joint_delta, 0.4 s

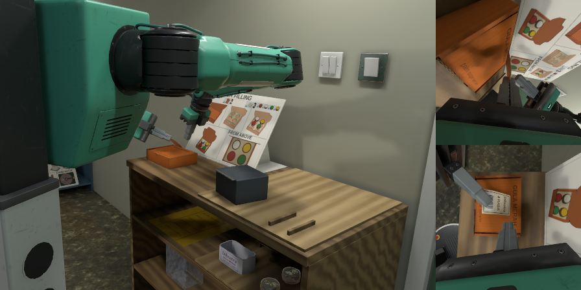R joints 89 23 -103 85 -84 51 -14, 666 4 910, 13 41 -90, 95 -30 0, 0. L joints 27 22 -22 93 -99 65 60, 648 79 899, 27 -88 -40, 47 -24 85, 0. Torso joints 638. Base. Camera -553 -598 1216, 90 35 -24, 37 -93 3

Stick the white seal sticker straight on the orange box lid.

R496490500490499498500500 L483501499505482477501501 B500500500
